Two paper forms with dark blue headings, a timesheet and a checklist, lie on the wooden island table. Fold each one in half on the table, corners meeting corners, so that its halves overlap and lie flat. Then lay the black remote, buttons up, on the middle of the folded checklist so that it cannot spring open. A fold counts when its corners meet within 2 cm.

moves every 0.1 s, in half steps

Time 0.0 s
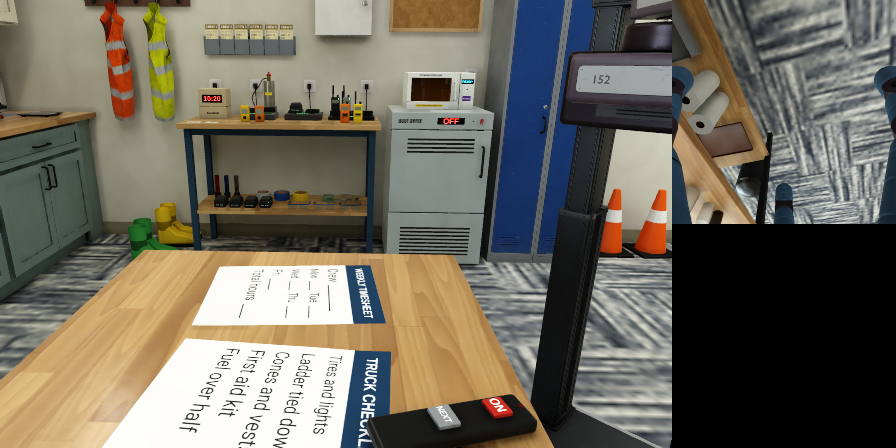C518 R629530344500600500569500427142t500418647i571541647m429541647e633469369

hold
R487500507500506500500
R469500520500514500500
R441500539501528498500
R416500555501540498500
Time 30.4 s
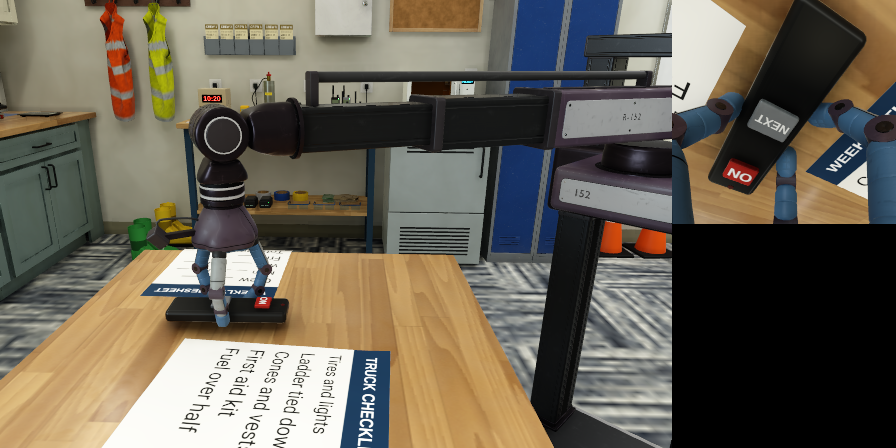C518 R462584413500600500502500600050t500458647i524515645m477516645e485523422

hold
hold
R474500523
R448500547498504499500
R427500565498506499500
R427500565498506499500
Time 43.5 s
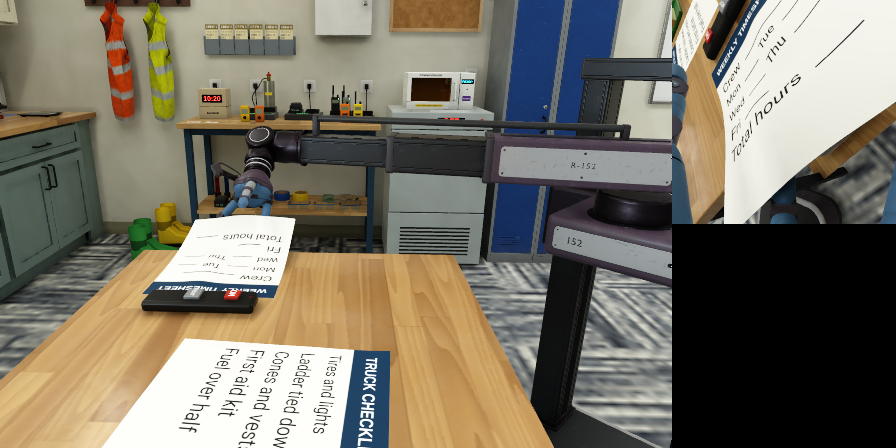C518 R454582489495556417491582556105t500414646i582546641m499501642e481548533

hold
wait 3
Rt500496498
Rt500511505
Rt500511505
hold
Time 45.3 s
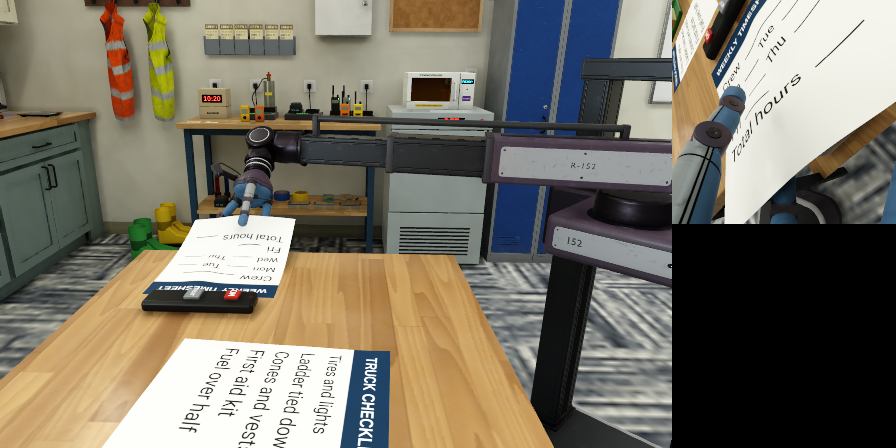C518 R454582489495556417491582556076t500457658i582546641m499501642e481548533

Rt500509500
Rt500502500
Rt500497500
Rt500500499
Rt500501500
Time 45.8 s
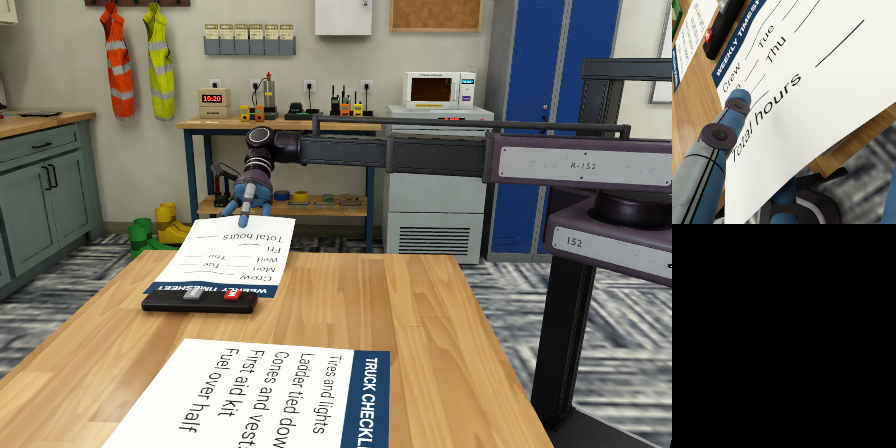C518 R454582489495556417491582556073t500462658i582546641m499501642e481548533

hold
Rt500506500
Rt500502500
hold
Rt500499500
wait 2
Rt500506499
hold
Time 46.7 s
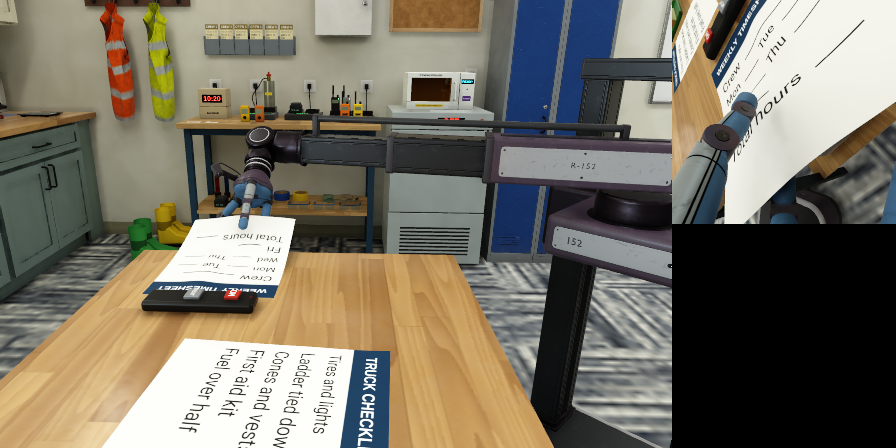C518 R454582489495556417491582556069t500468657i582546641m499501642e481548533

Rt500506499
Rt500507498
Rt500507498
Rt500507497
Rt500508497
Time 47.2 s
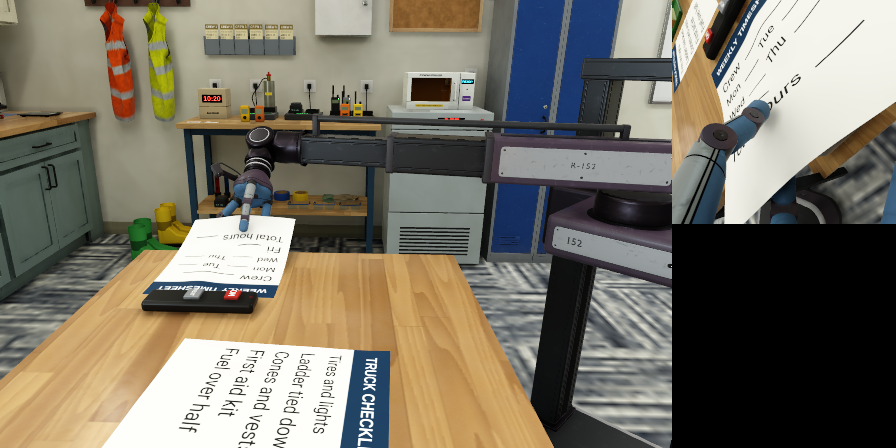C518 R454582489495556417491582556062t500479654i582546641m499501642e481548533

Rt500508496
Rt500509495
Rt500508495
Rt500507496
hold
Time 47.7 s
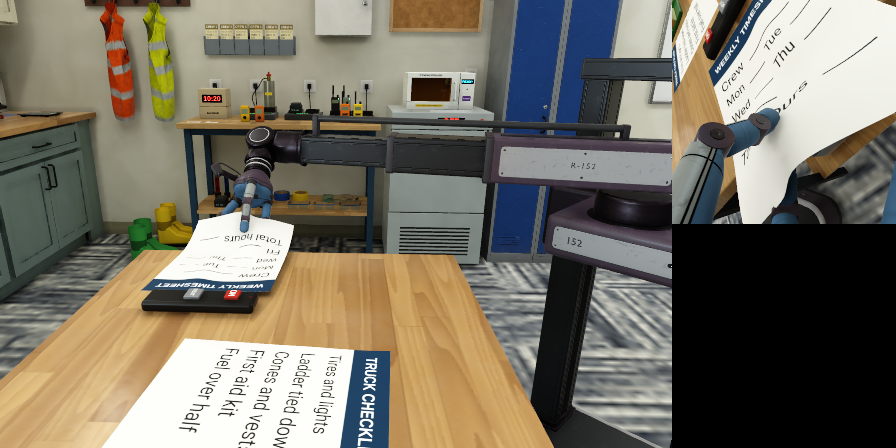C518 R454582489495556417491582556056t500488649i582546641m499502642e481548533

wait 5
R500496500
R500482500e500482500
R500464500e500464500
R500446500e499452502
R500436500e499446502
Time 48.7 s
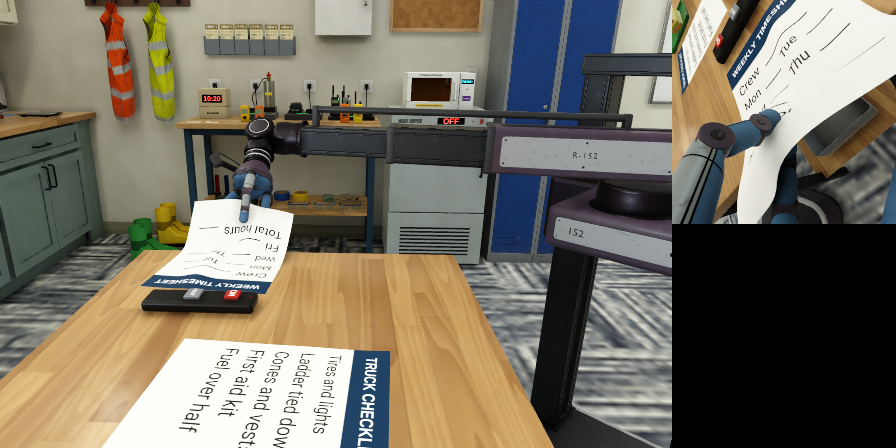C518 R454576489495556417491582556056t500488649i582546641m499502642e481543533

R500434500e500446504
R500442500e500446500
R500456500e499452497
hold
hold
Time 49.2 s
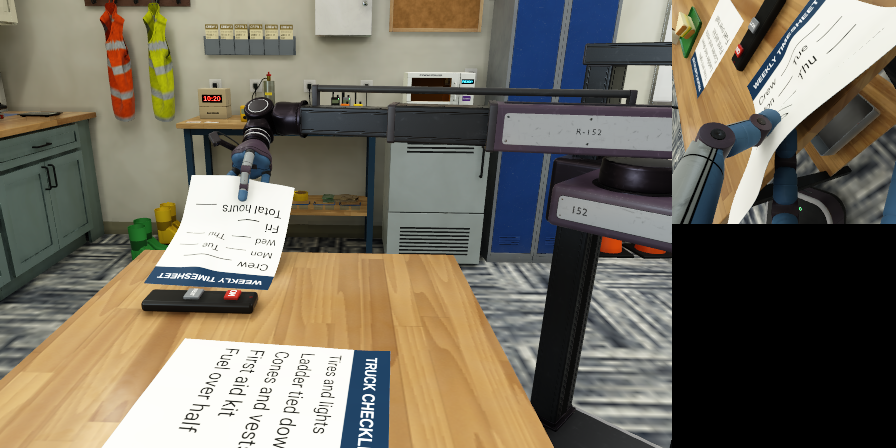C518 R454566489495556417491582556056t500488649i582546641m499502642e481532533

hold
R501500498
hold
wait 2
R499516481510500498500
R498534461522500498500
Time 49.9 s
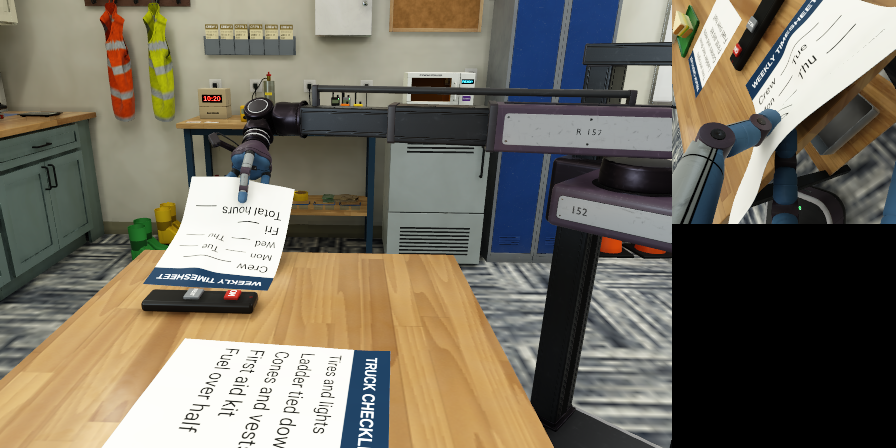C518 R454567487495558419491581558056t500488649i582546641m499502642e481532532

R498546444530500498500
R498546444530500500500
R499532463521500500500
R499516481
hold
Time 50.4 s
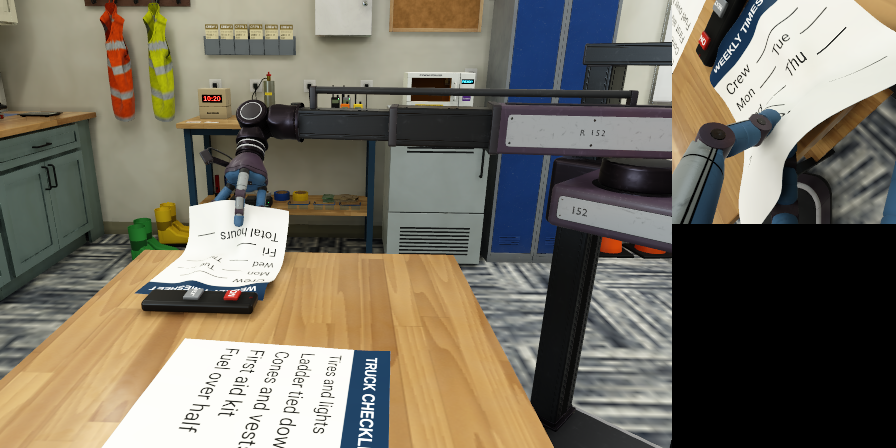C518 R453575479496570429492570571056t500488649i582546641m499502641e481532518

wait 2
R500500500
hold
R500498500
R500490500e500488500
R500474500e500472500
R500454500e500458500
R500442500e499448502
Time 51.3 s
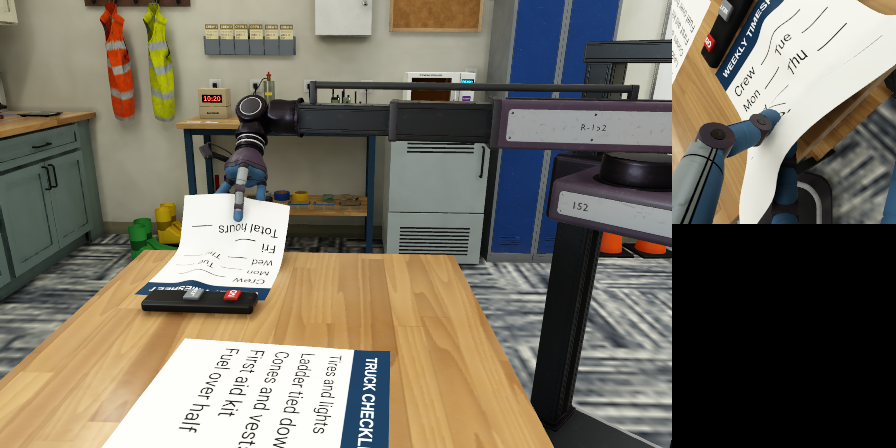C518 R453571479496570429492571570056t500488649i582546641m499502641e481528518

R500438500e499446502
R500446500e499446497
R500462500e499460497
hold
hold
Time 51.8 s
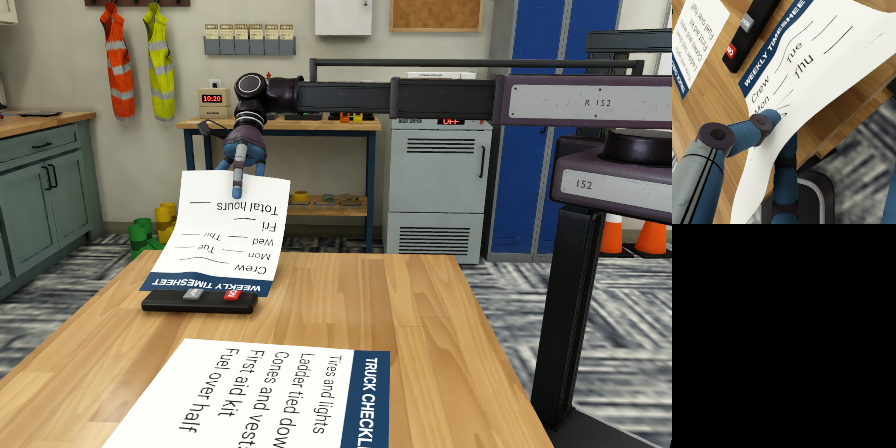C518 R453561479496571429492570571056t500488649i582546641m499502641e481518518

hold
hold
R499508484506500501500
R500514470511500501500
R499520459514498499500
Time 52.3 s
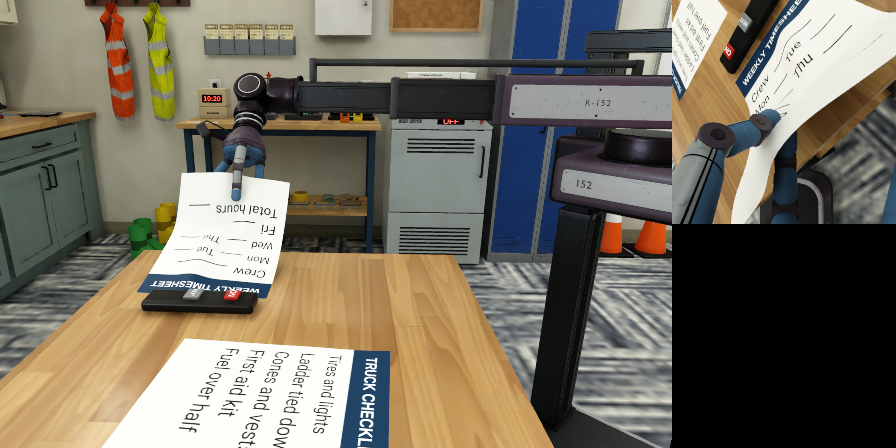C518 R453563477496572431492568572056t500488649i582546641m499502641e481518515

R499520459516498499500
R497520458516500499500
R499518459515500501500
R500512470
hold
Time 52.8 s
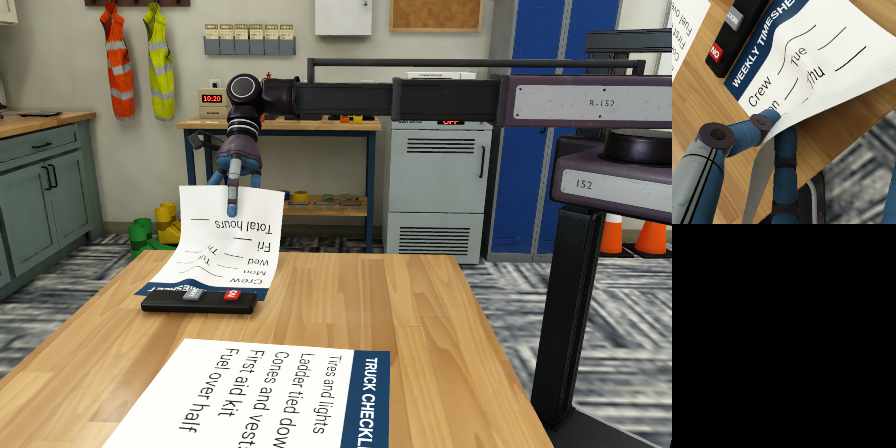C518 R453567468497579439491560579056t500488649i582546641m499502641e480518503

hold
hold
hold
R500496500
R500482500e498482499
R500464500e498464499
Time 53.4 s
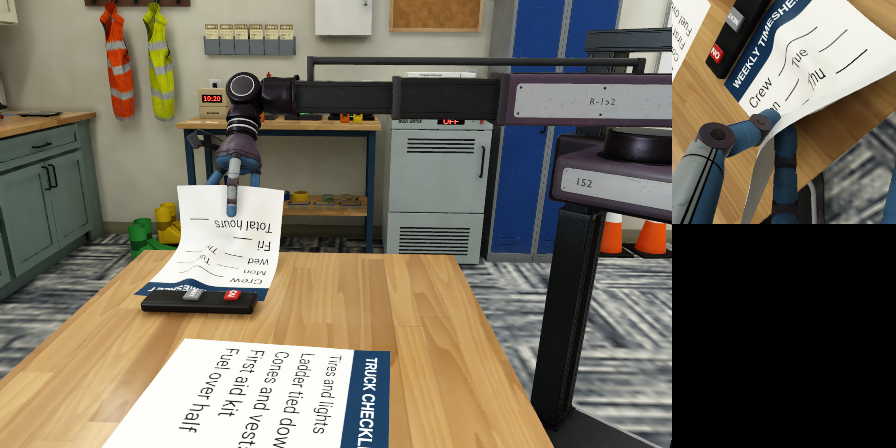C518 R453565468497580440491560580056t500488649i582546641m499502641e480517503

R500446500e499452502
R500436500e500446504
R500432500e499446506
R500436500503500499500e499446502
R500448500e500446496
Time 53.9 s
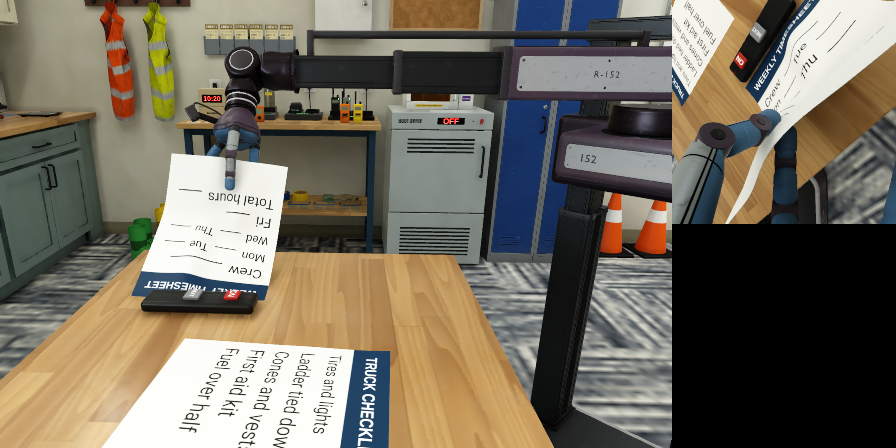C518 R453553468497579439492561579056t500488649i582546641m499502641e480505504

R500466500e499460493
hold
hold
hold
hold
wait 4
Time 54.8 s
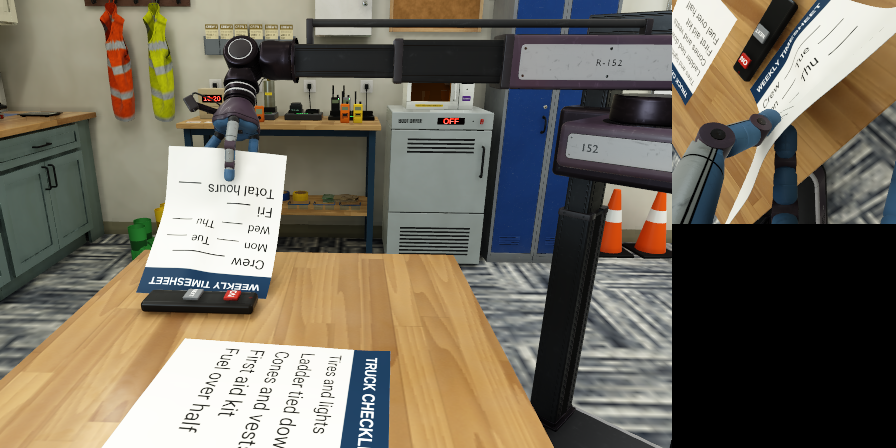C518 R453550468497580440492560580056t500488649i582546641m499502641e480500503

R500506500504500500500
R499514502512500499500
R500524504521500500500
R499530506528500499500
R501530507530502498500
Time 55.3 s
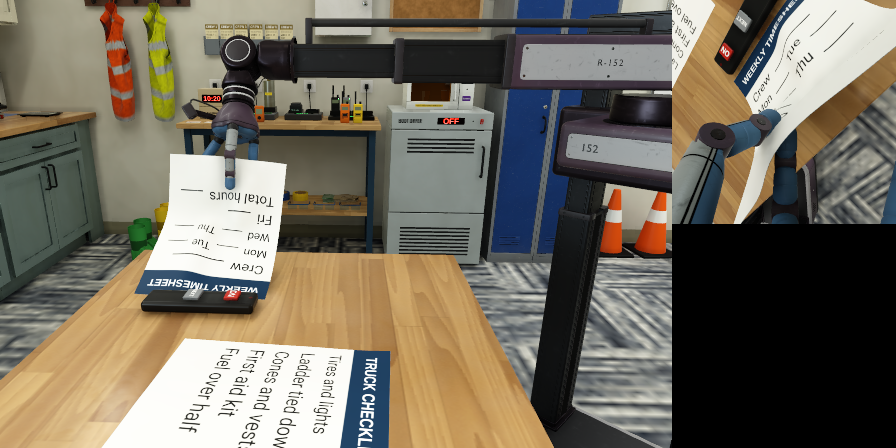C518 R453554469497587451492549587056t500488649i582546641m499502641e480500499

R501530507532502499500
R501526507532500499500
R501524507534500500500
R500522509532500499500
R501518507532500499500
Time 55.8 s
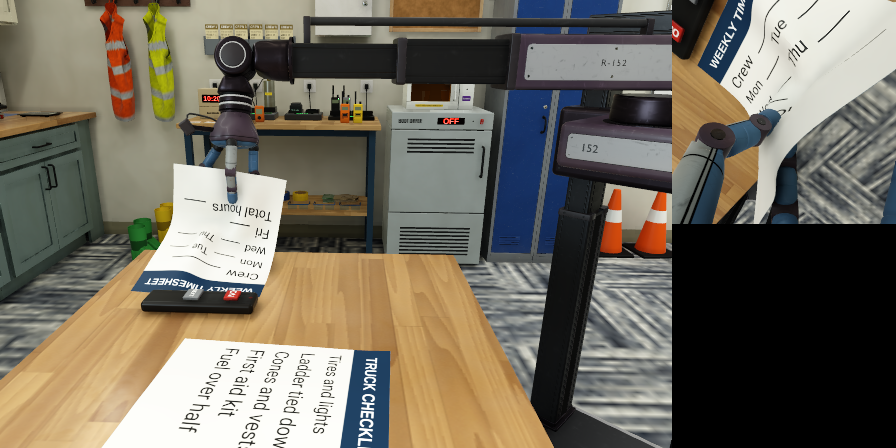C518 R453560471498596474493526596056t500488649i582546641m499502641e479500489

R499512506528500499500
R500508504522500498500
R499504502513500500500
hold
hold
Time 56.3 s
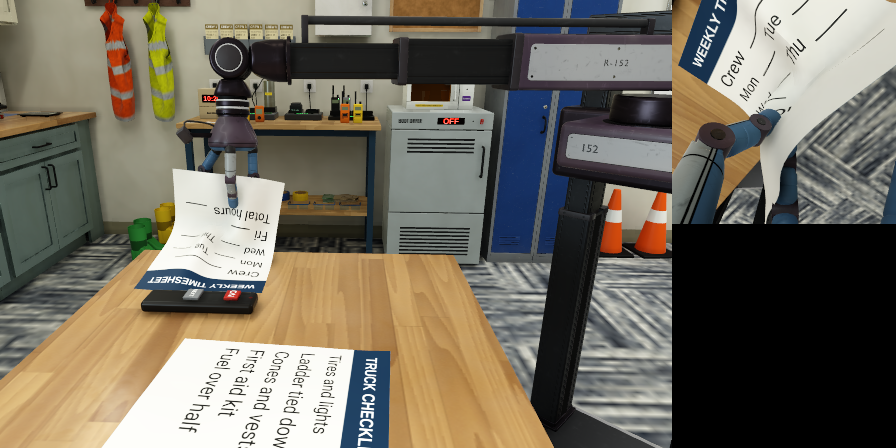C518 R453561472499599486493514599056t500488649i582546641m499502641e479500482

hold
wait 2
R500498496499506488500
R499498493500512478500
R497496489501516469500
R497494489501516469500
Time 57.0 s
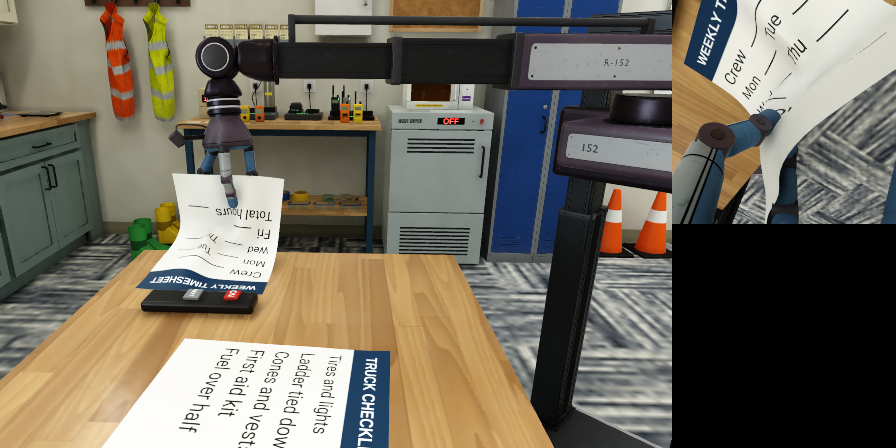C518 R453561471511598486502514599056t500488649i582546641m499502641e473500481

R497494492500512478500
hold
R501500498
hold
hold
Rt500503499i500501500
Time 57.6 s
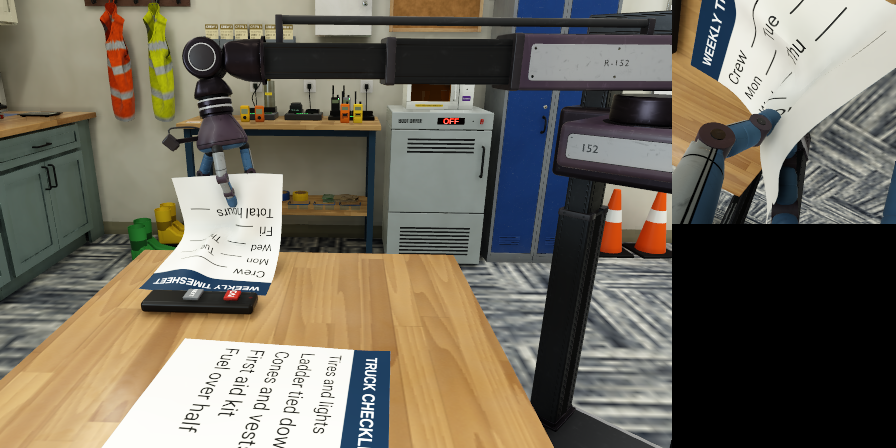C518 R453560470517597485507514599056t500488649i582546641m499502641e468501481

hold
hold
Ri501501499
hold
Rt500504498i499499500
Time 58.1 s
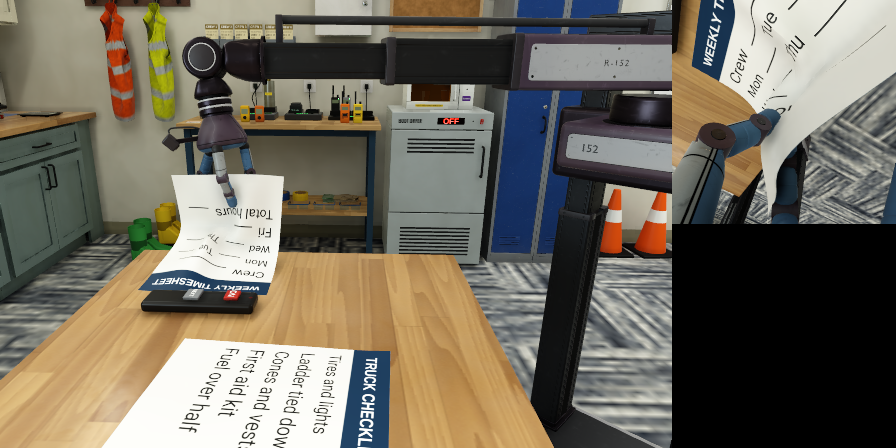C518 R453560470517597485507514599057t500488649i582548640m499502642e468500481

hold
hold
hold
Rt500498498
hold
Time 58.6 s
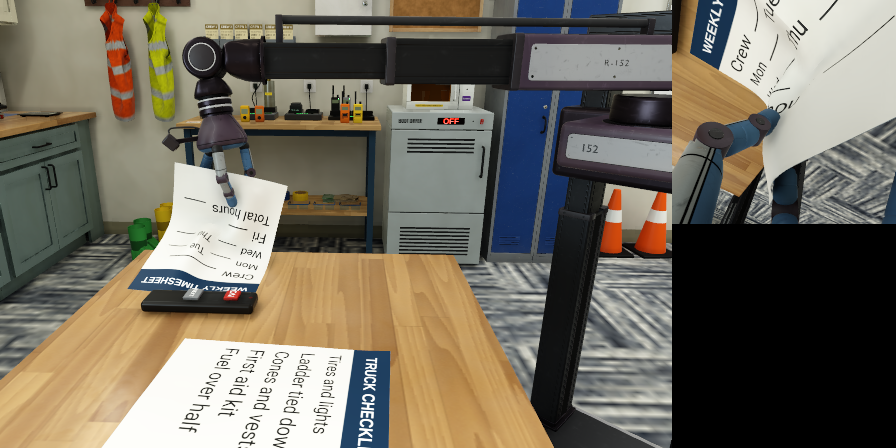C518 R453560470517597485507514599056t500487648i581547641m499502642e468500481

hold
hold
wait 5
R500504500
R500514500e501514498
R500526500e501526498
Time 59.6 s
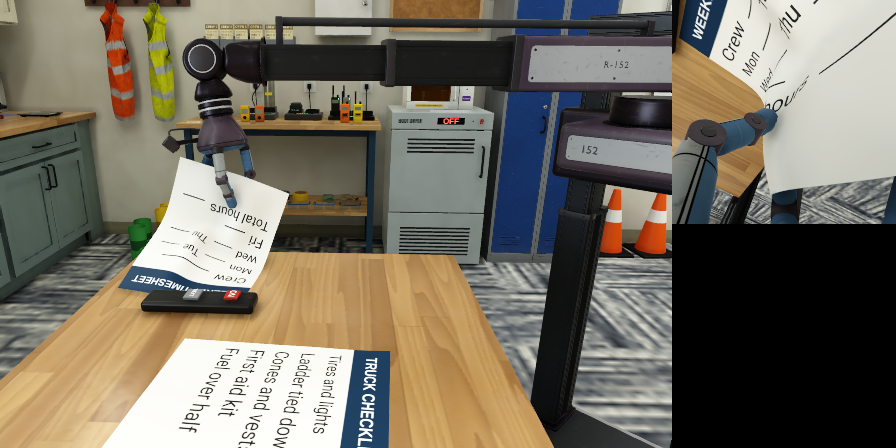C518 R453562470517597485507514599057t500486647i581547641m499501642e468501481

R500532500e501532498
R500524500
hold
hold
hold
R501502476501502514500
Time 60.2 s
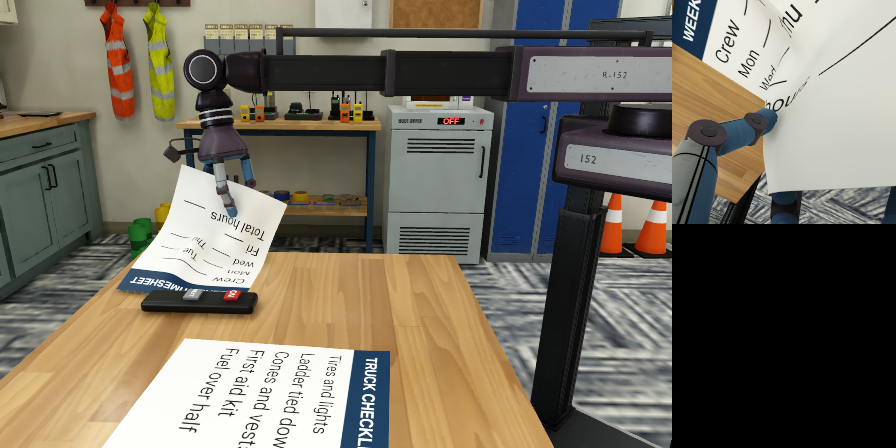C518 R453565470517597485507514599057t500486647i581547641m499501642e468506481

R500506457502502526500
R502504458500502525500
R500502478
R500500496500500504500
hold
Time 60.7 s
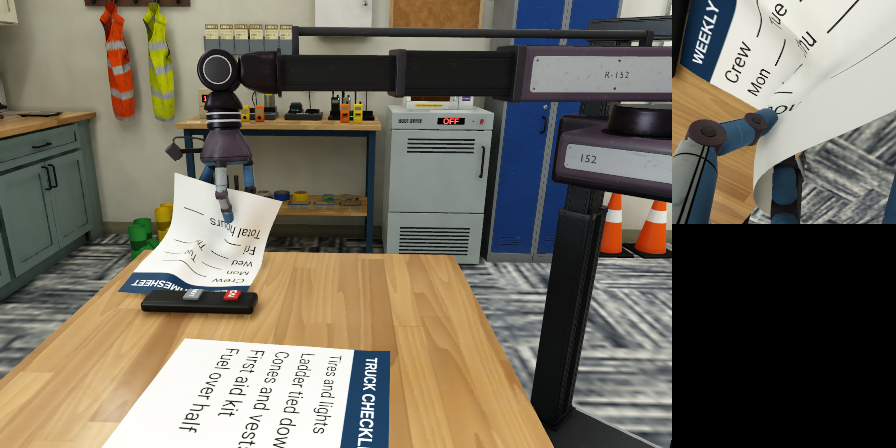C518 R453566464504599486506514599057t500486647i581547641m499501641e475505475

R500500500
R500500500
hold
R501498507492500503500
R501492519480502503500
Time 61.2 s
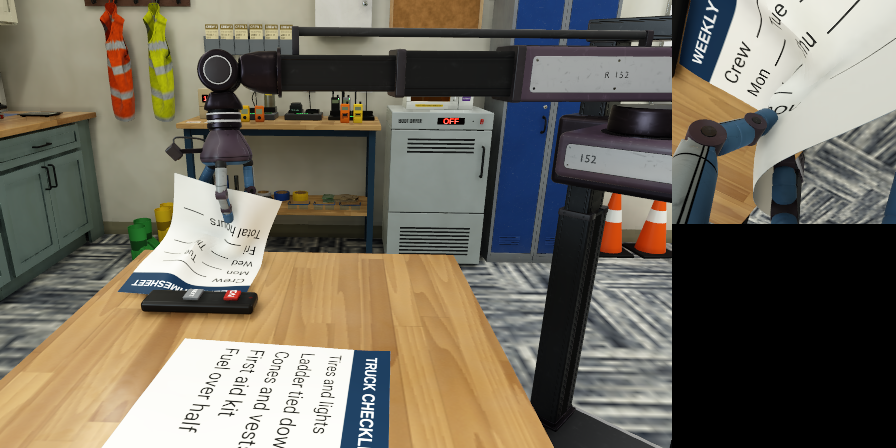C518 R453566464504599485506515599057t500486647i581547641m499501641e475505476

R503486529468502506500
R502480535463502505500
R501476532462500507500
R501472532462500507500
R500474525469500506500
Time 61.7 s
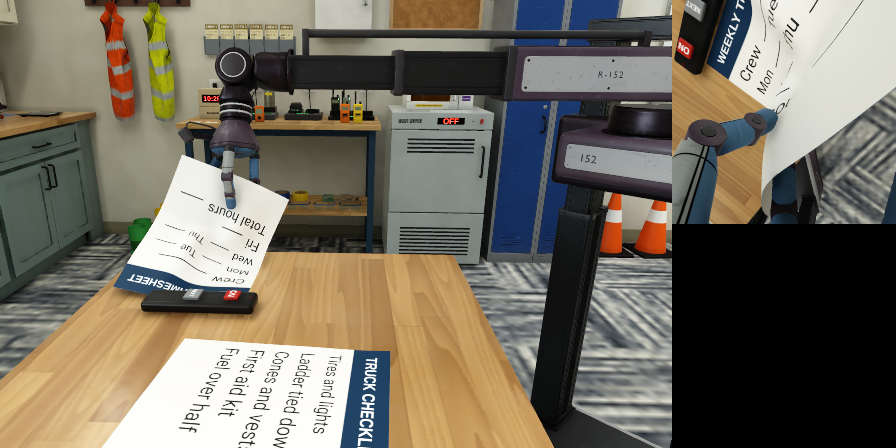C518 R453562470499592460505540592057t500486647i581547641m499501641e479505495

R501484516
hold
hold
hold
hold
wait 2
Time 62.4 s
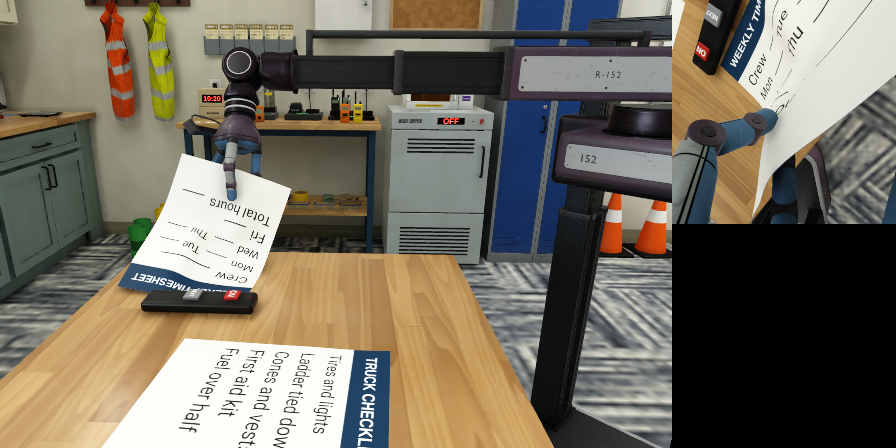C518 R453560472497588453505547588057t500486647i581547641m499501641e480505500

R498496530496496503500
R495494556494492503500
R495494556494492503500
R498496530496496503500
hold
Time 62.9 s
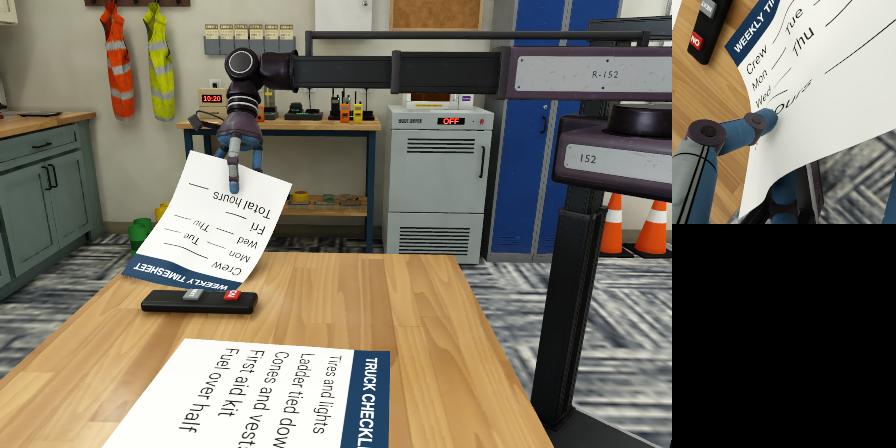C518 R452559480497587450500550587057t500486647i581547641m499501641e479505508

hold
hold
hold
R501504498
R500518500e498518499
R500536500e498536499
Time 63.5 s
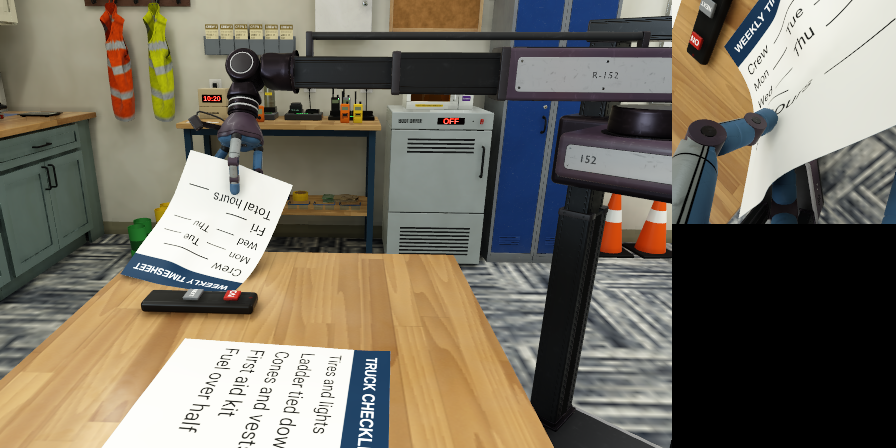C518 R453560480497587450500550587057t500486647i581547641m499501641e479506508

R500554500e499548497
R500562500e498554495
R500562500e500554496
R500554500e499554502
R500536500e499538502
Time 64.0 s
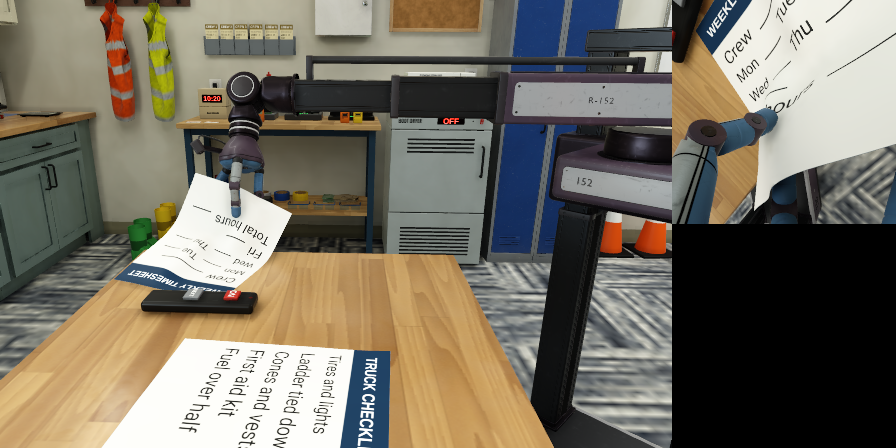C518 R453572480497587451500549587057t500486647i581547641m499501641e479518508

R500518500
hold
hold
hold
hold
R493486505487500500500
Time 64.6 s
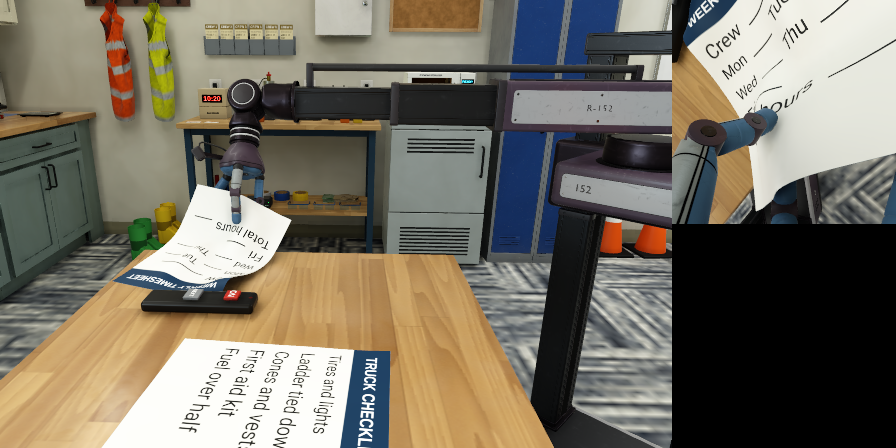C518 R453574480497587450500550587057t500486647i581547641m499501642e479520508

R485472512474500502500
R479458518465500502500
R480454521462500503500
R481448519461498502500
R482448517463498501500
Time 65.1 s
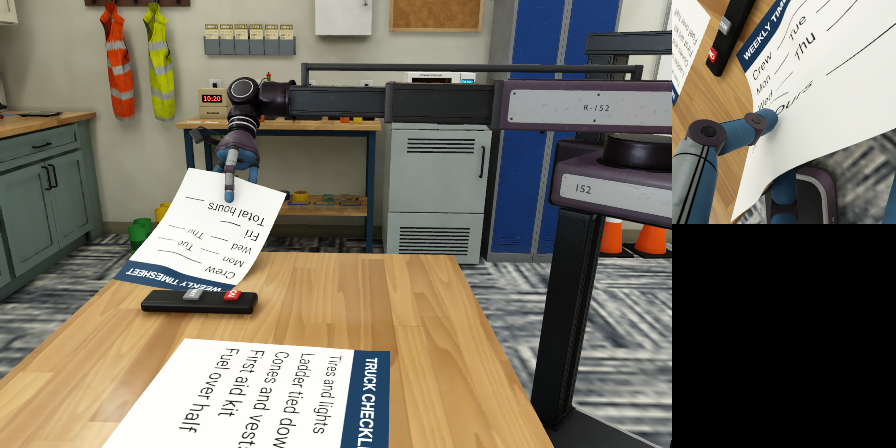C518 R448564484496571429499571571057t500486647i581547641m499501642e476520521

R486462513475500500500
hold
R498494499496500500500
hold
hold
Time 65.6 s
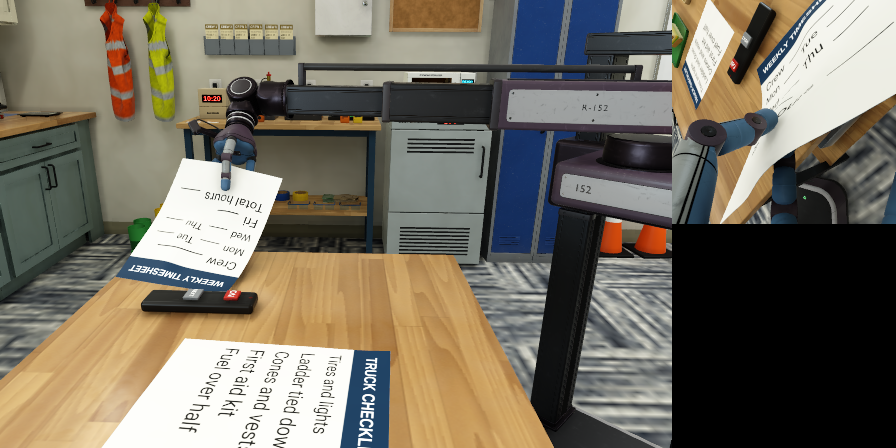C518 R447560484496564424498576564057t500486647i581547641m499501642e474520526

hold
R500504500
R500516500e502516501
R500532500e502532501
R500548500e501544498
R500562500e502552496
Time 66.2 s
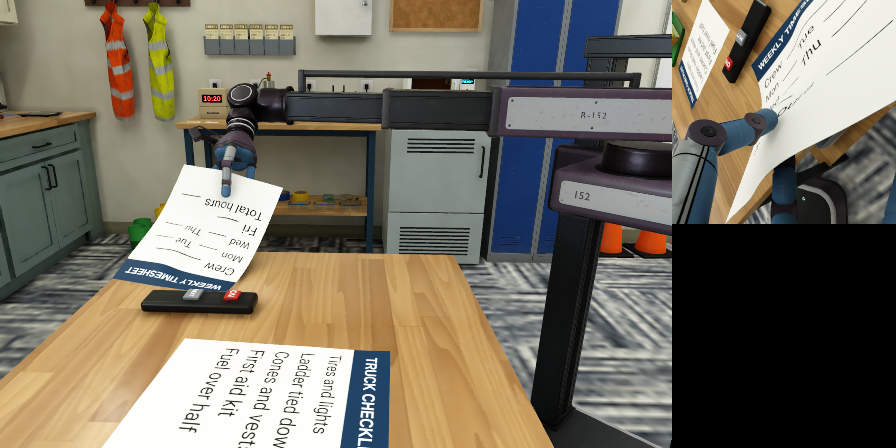C518 R447564484496564424498576564057t500486647i581547641m499501642e474525526

R500566500e502554496
R500568500e503554495
R500564500e502554496
R500562500e501554498
R500560500e502554501
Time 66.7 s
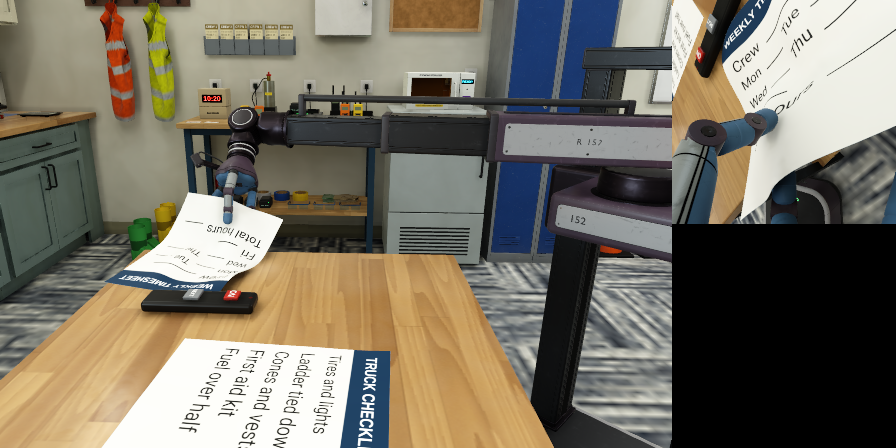C518 R447578485496566425499575566057t500486647i581547641m499501642e474537526

R500556500e502554501
R500546500e502552505
R500530500e502534505
R500512500
hold
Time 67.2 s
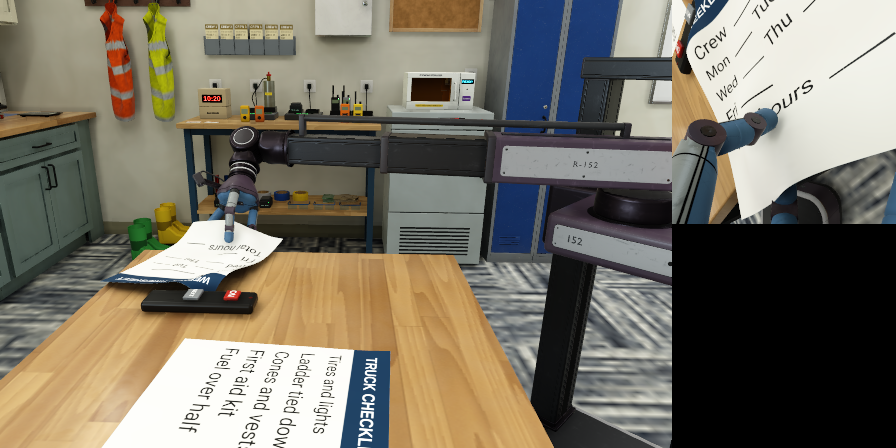C518 R447587485496564423498577564057t500485647i581547641m499501642e474547527

hold
hold
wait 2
Rt500507500
hold
Rt500506499
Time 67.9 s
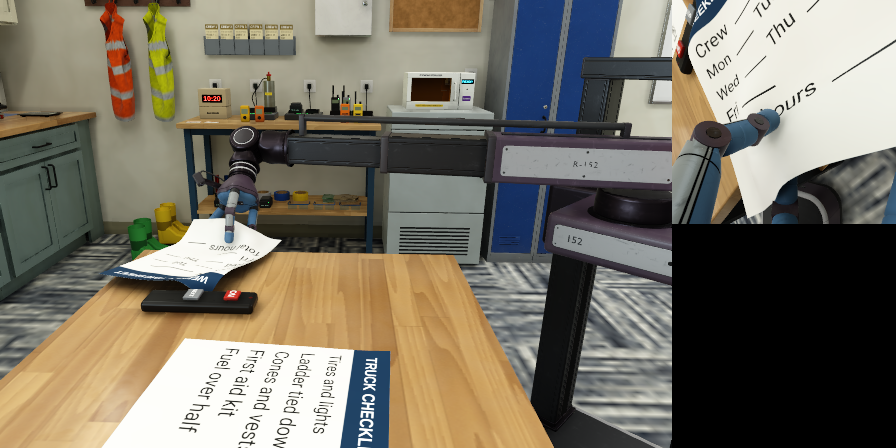C518 R447586485496564423498577564056t500488648i581547641m499503642e474547527

hold
hold
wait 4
R510500512502490505500
R520500522501480512500
R525500520501474514500
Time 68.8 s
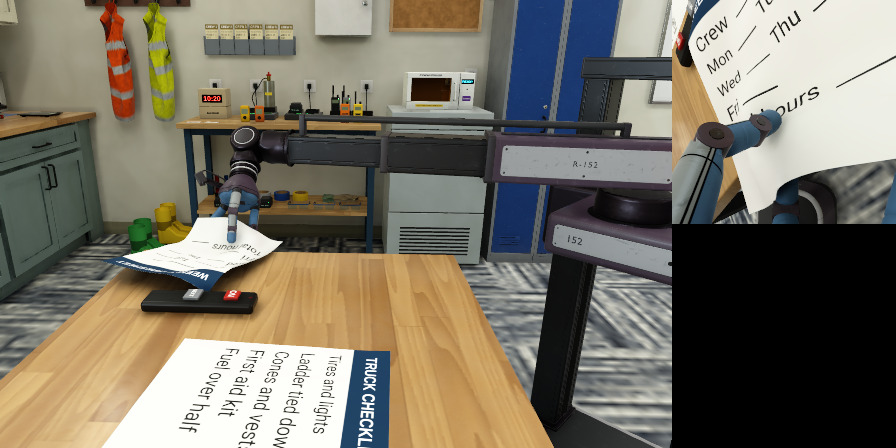C518 R449586486498564423493576564056t500489648i581547641m499503642e474547528

R524498510499472515500
R522498498499472515500
R521496495498472512500
R514498496498480508500
hold
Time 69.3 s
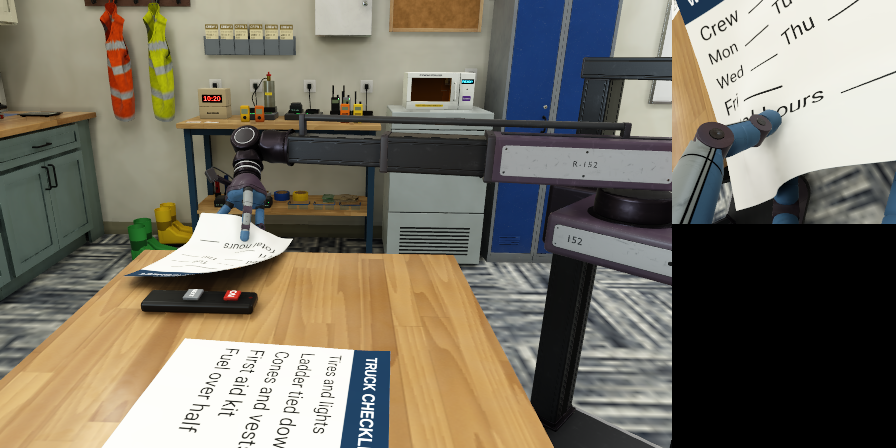C518 R454586487507563423472575560056t500489648i581547641m499503642e474547529

hold
hold
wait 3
R490500493
R482500486
R482500486
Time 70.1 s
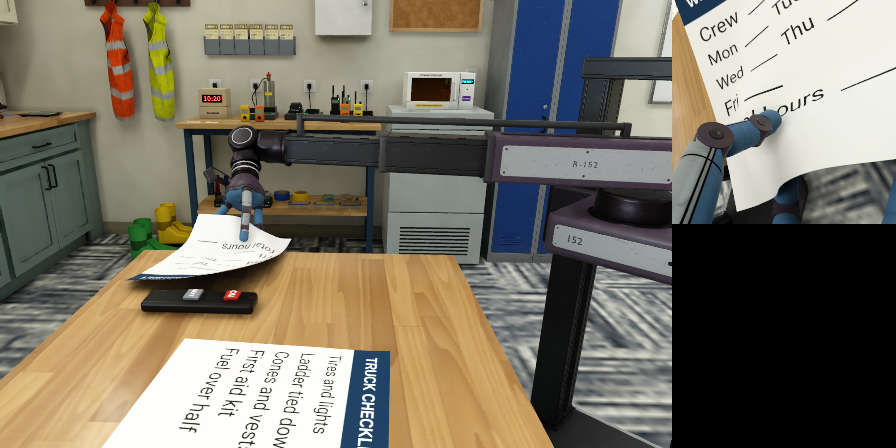C518 R453586486508563423471575559056t500489648i581547641m499503642e472547528

hold
hold
hold
hold
Rt500492498
Rt500491498
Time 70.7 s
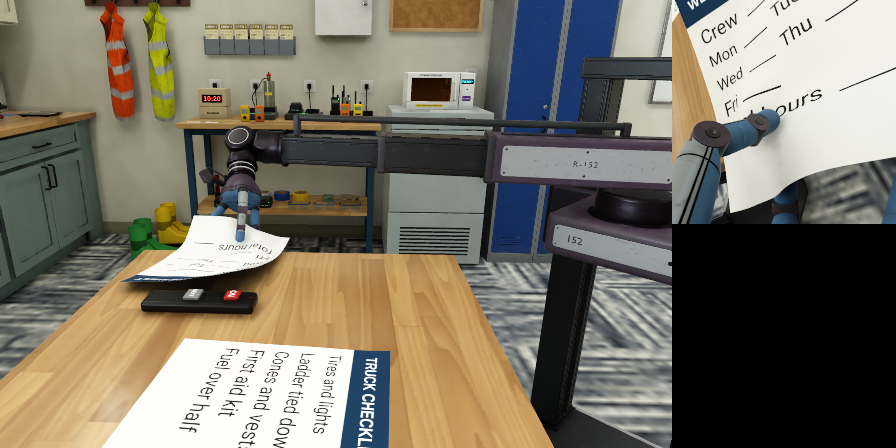C518 R451586485508563423471575559058t500485647i581547641m499502642e471547527

Rt500477505
Rt500477505
Rt500477504
Rt500476501
Rt500476499
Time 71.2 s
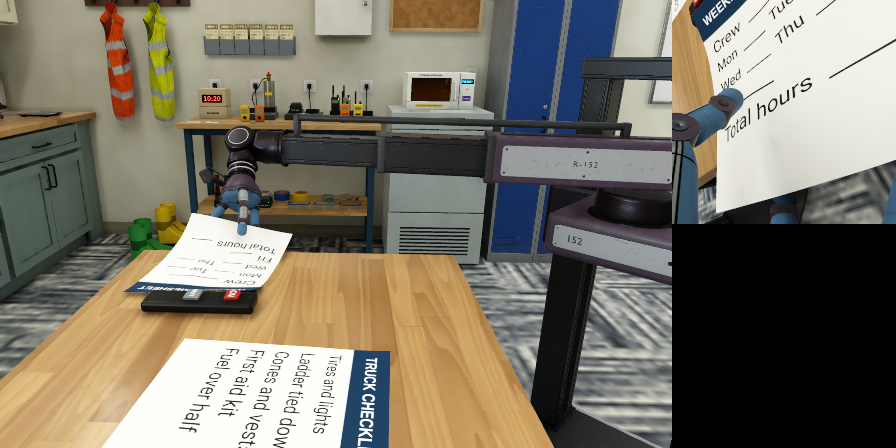C518 R451586485508563423471575559080t500450652i581547641m499501642e471547527

Rt500476497
Rt500481497
Rt500487498
Rt500491499
Rt500492499
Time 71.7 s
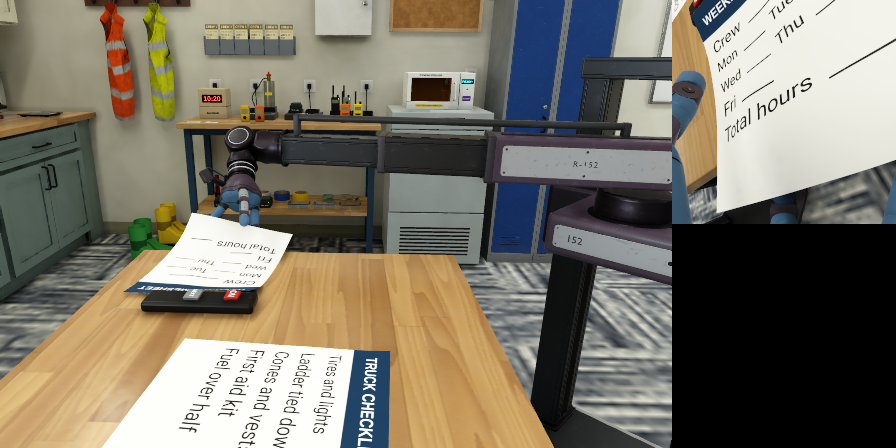C518 R451586485508563423471575559097t500425649i581547641m499501642e471547527

Rt500492498
Rt500491497
R500510500e500508500
R500526500e500524500
R500544500e500542500
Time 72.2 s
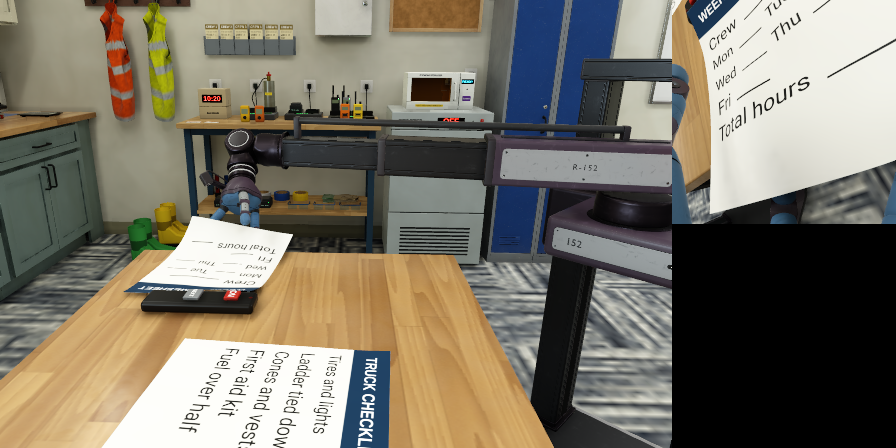C518 R451588485508564423471575559104t500415646i581547641m499501642e471548527

R500558500e499552497
R500566500e500554496
R500566500e500554496
R500560500e501554498
R500546500e498550504
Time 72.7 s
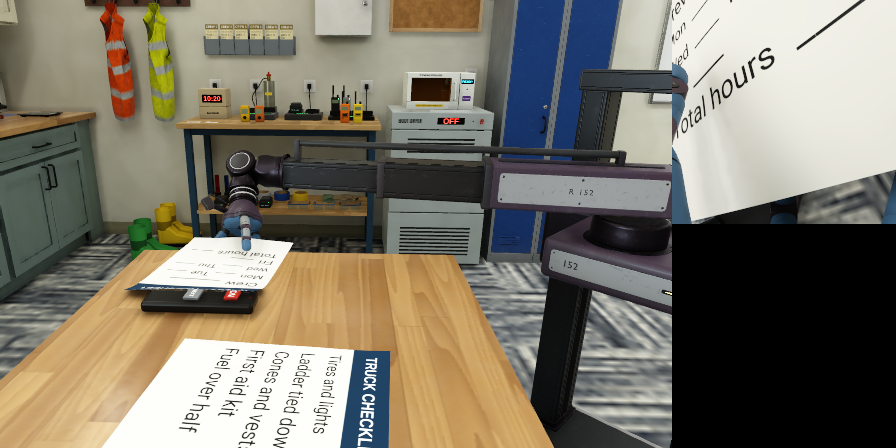C518 R451602485508564424471575560104t500415646i581547641m499501642e471561527

R500528500
hold
R500500500
hold
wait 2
Rt500494497i490494506m492505502
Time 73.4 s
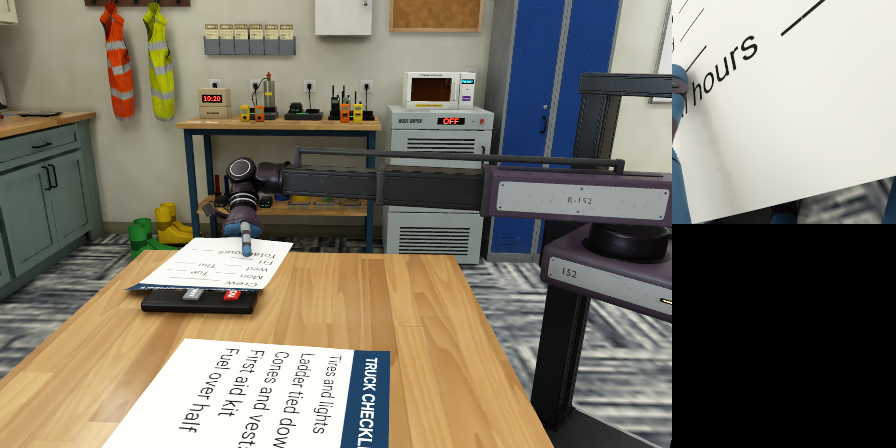C518 R451604485508563423472575559104t500414646i581546641m499501642e471565527

Rm492505501
Ri492495505m485509508
Rm485509507
Rm485509506
Rm484509504
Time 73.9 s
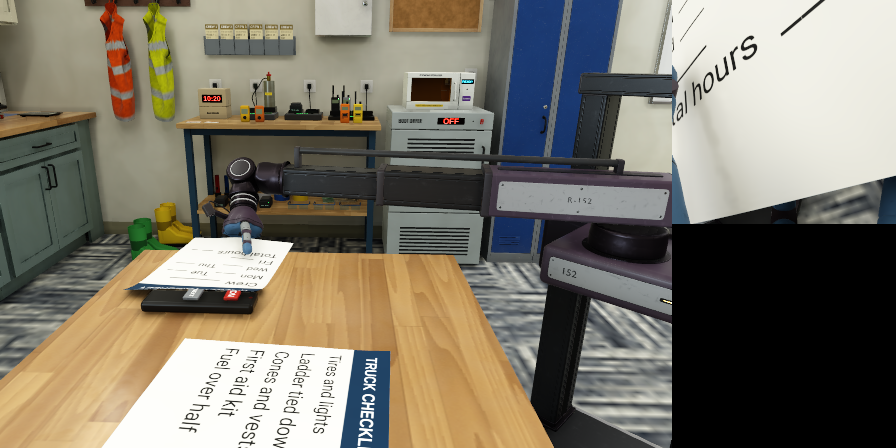C518 R451604485508563423472575559116t500409643i571541647m479512650e471565527

Rm484509503
Rm484509502
Rt500501500m483509501
Rm483510500
Rt500501501m483510499
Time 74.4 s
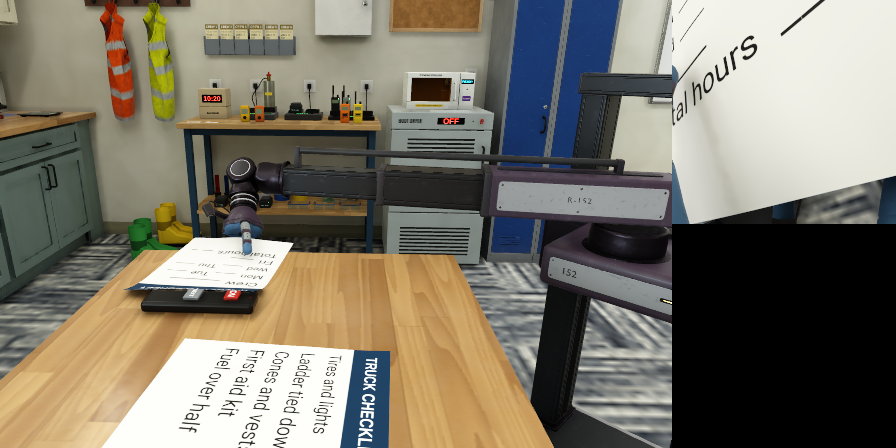C518 R451604485508563423472575559134t500410643i571541647m454526653e471565527

Rt500502501m483510498
Rm483510496
R500500500500502500500m484510495
R500496496499512493500t500501500m488507496
R497494492498522487500
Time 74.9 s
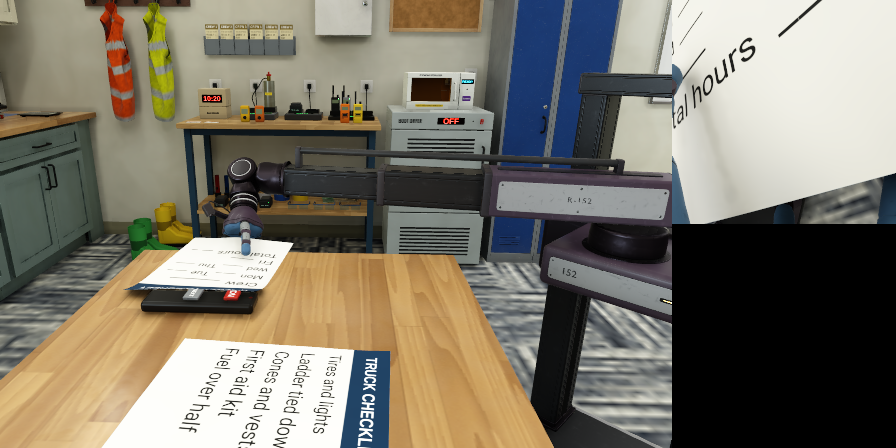C518 R451604485506563422475576560142t500412644i571541647m431540648e472565527

R499490488498528483500
R498490487496530482500
R499488486494532481500
R499490488492530480500
R499494493494522486500
